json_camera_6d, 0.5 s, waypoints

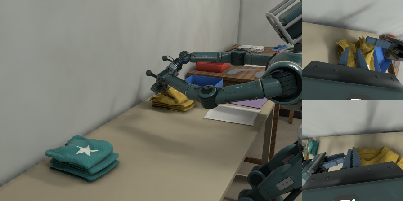R 44 -101 2121, -70 70 -16, -1 21 98, 3. L 39 -57 2057, -14 29 95, 70 -64 30, 23. Base. Camera 676, 0 -95 -30
{"right": {"position": [0.044, -0.101, 2.121], "rotation": [-0.714, -0.687, 0.136, -0.013, 0.207, 0.978], "gripper": 0.003}, "left": {"position": [0.039, -0.057, 2.057], "rotation": [-0.697, -0.709, 0.112, 0.703, -0.644, 0.302], "gripper": 0.023}, "base": [0.000, 0.000, 0.000]}

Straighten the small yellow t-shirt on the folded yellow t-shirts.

{"right": {"position": [0.045, -0.101, 2.121], "rotation": [-0.714, -0.687, 0.137, -0.013, 0.208, 0.978], "gripper": 0.002}, "left": {"position": [0.025, -0.046, 1.979], "rotation": [-0.724, -0.676, 0.141, 0.665, -0.629, 0.402], "gripper": 0.028}, "base": [0.000, 0.000, 0.000]}
